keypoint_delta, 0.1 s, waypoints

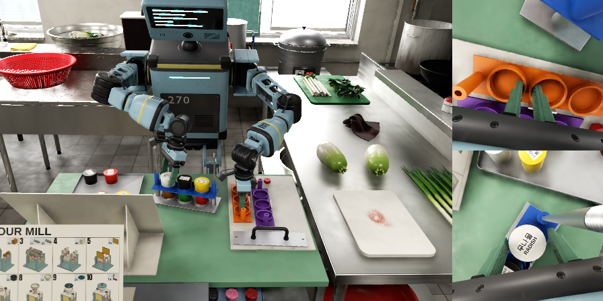R -198 782 1229, -25 96 -15, -53 0 85, 66. L 82 858 1174, 0 100 1, -3 -1 100, 18. Base. Camera 1733, 1 47 88, 100 -3 0

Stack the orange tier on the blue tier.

R495463504501500499502502500 L496458505501500481499500516 B500500500
